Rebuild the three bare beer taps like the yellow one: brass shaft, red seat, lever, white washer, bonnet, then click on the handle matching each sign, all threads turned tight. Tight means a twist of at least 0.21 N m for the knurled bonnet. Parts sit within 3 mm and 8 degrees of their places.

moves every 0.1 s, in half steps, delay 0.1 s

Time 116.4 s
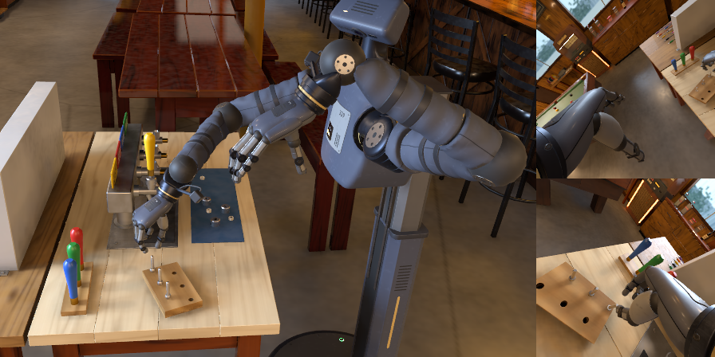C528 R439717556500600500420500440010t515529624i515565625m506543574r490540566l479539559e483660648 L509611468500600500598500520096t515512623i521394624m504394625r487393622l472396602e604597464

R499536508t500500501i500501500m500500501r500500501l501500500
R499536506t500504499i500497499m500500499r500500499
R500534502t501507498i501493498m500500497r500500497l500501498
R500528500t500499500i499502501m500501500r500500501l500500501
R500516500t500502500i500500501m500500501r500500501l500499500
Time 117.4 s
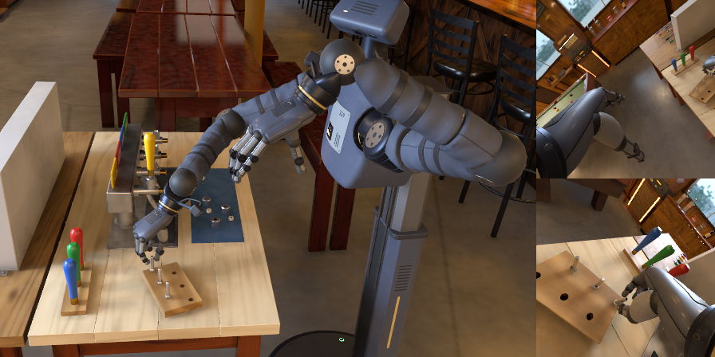C528 R439727558500600500420500440002t515534624i516560624m506544574r490540565l479539559e485665648 L509611468500600500598500520096t515512623i521394624m504394625r487393622l472396602e604597464

R500500500t500503501i500498501r500500501
Rt500505500i500495500
Rt500505500
Ri501496500
Rt500505498i501495498r500500499
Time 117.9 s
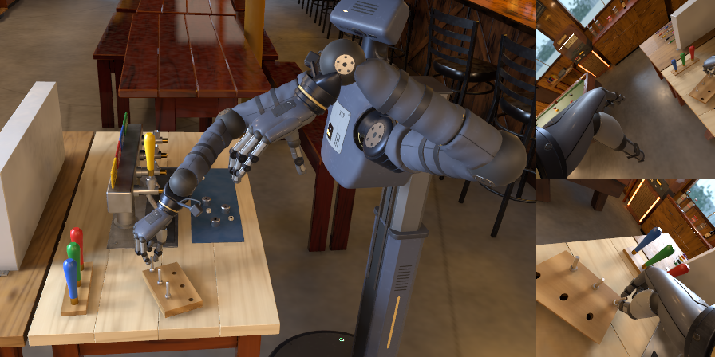C528 R439727558500600500420500440000t515538625i516558626m506544574r490540566l478539559e485665648 L509611468500600500598500520096t515512623i521394624m504394625r487393622l472396602e604597464

Rt501509496i502491496m500500497r500500497l501500498
Rt501513495i502488495
Rm500500497r500500497l501501497
Rm500500497r500500497
Rm500500497r500500497l500500498
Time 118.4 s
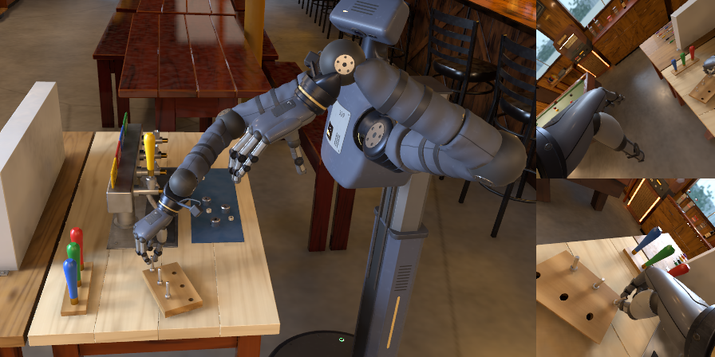C528 R439727558500600500420500440000t515539624i516557625m506544571r490540563l479540556e485665648 L509611468500600500598500520096t515512623i521394624m504394625r487393622l472396602e604597464

Rm500500497r500500497l500500498
R500484500
R500462500m500500497r500500497l500501498
R500442504
R503434506
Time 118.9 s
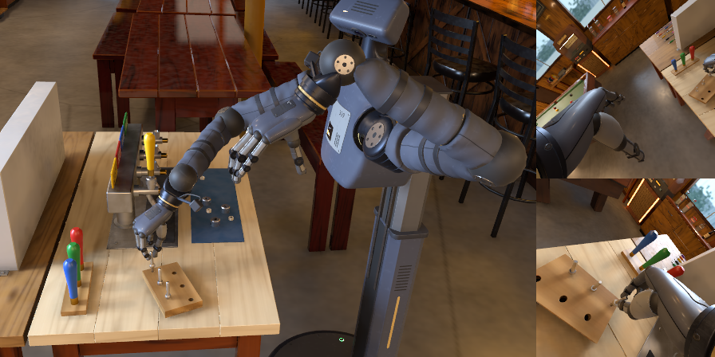C528 R439722558500600500420500440000t515539624i516557625m507544567r490540559l479540553e484663648 L509611468500600500598500520096t515512623i521394624m504394625r487393622l472396602e604597464

R510434521t502512496m500500497r500501498l500501498
R518442544
R528450569e499476576
R536456586m500501499r499502499e507476595
R541460596e515476600
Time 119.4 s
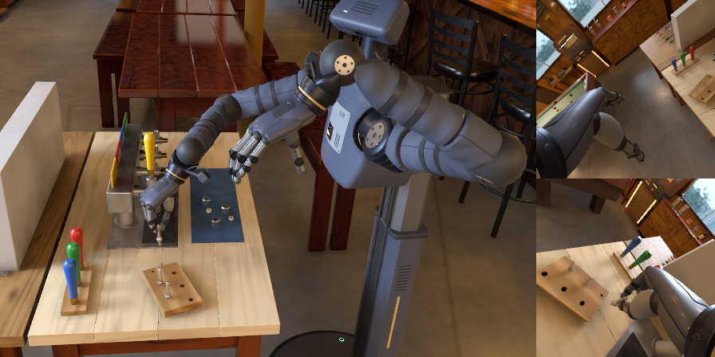C528 R444706569499600500420500441000t515539624i516557625m507544564r491541556l478542551e482657660 L509611468500600500598500520096t515512623i521394624m504394625r487393622l472396602e604597464

R541460598500502498500
R541460598
R539460598
R533460599
R525458603
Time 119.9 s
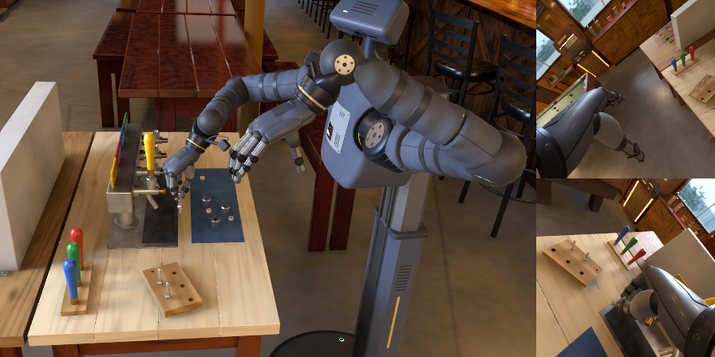C528 R454696594500600500419499441000t515539624i516557625m507545563r490543556l478542551e489651686 L509611468500600500598500520096t515512623i521394624m504394625r487393622l472396602e604597464

R513458604500502500500
R498458604e561450584
R475458598
R454462590
R432466580502502498500
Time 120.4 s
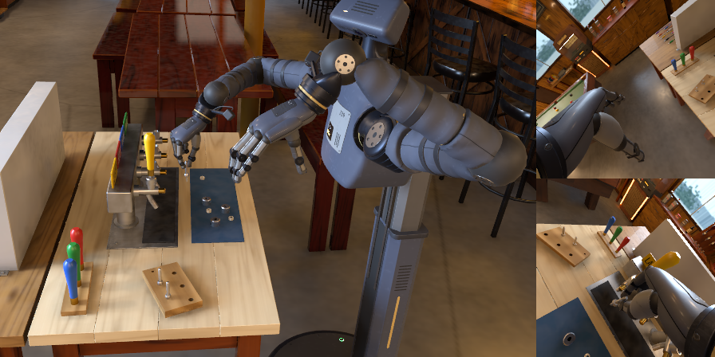C528 R453685621499600499418499442000t515539624i516557625m507545563r490543556l478542551e504640709 L509610468500600500598500520096t515512623i521394624m504394625r487393622l472396602e604597464

R417470569
R410474558
R411476554
R424484545
R447498533
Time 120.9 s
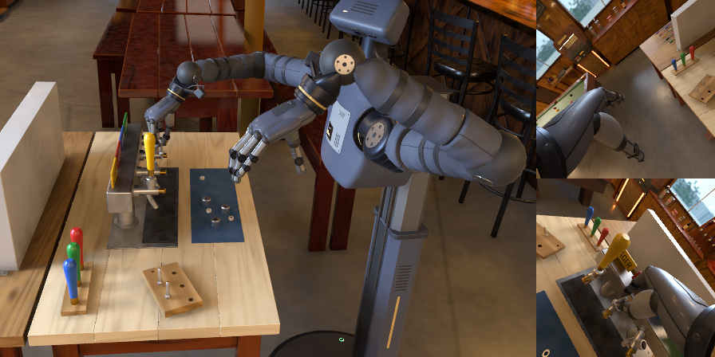C528 R432677638500600500418500443000t515539624i516557625m507545563r490543556l478542551e506636711 L509611468500600500598500520096t515512623i521394624m504394625r487393622l472396602e604597464

R470504519
R489502507
hold
hold
hold
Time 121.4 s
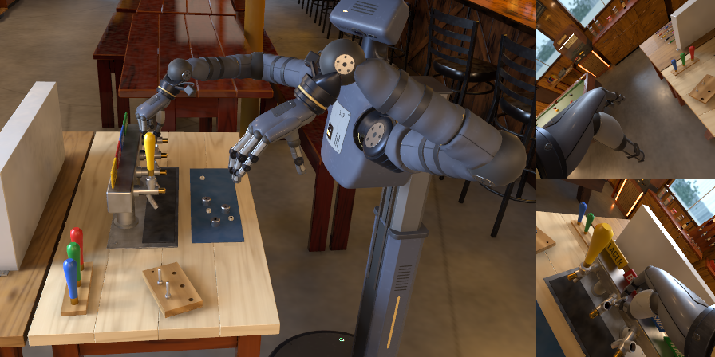C528 R426678642500600500418500443000t515539624i516557625m507545563r490543556l478542551e504636710 L509611468500600500598500520096t515512623i521394624m504394625r487393622l472396602e604597464

R500500500
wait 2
R500502500
R498514500
R498528500
R498532500
R500526500
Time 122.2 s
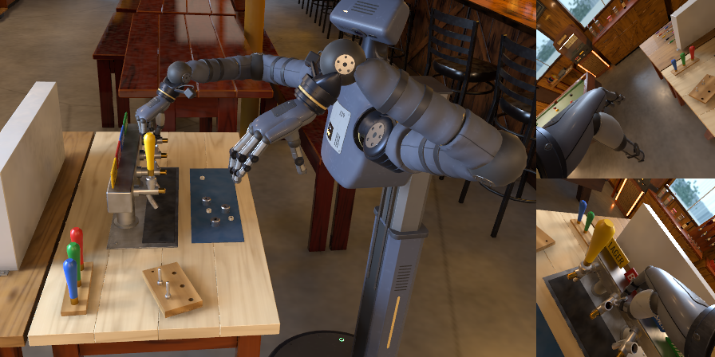C528 R426681642500600500418500443000t515539624i516557625m507545563r490543556l478542551e504637709 L509611468500600500598500520096t515512623i521394624m504394625r487393622l472396602e604597464

R500522502
R500520502
R500512500
hold
hold
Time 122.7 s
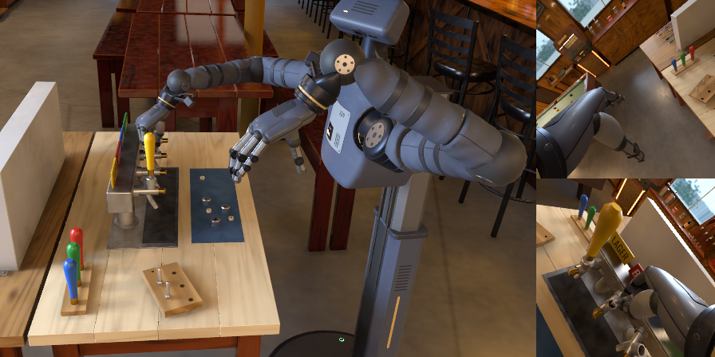C528 R426686642500600500418500443000t515539624i516557625m507545563r490543556l478542551e505639709 L509611468500600500598500520096t515512623i521394624m504394625r487393622l472396602e604597464

hold
R502506502
R502514502
R502518500e502498502
R502516500
hold
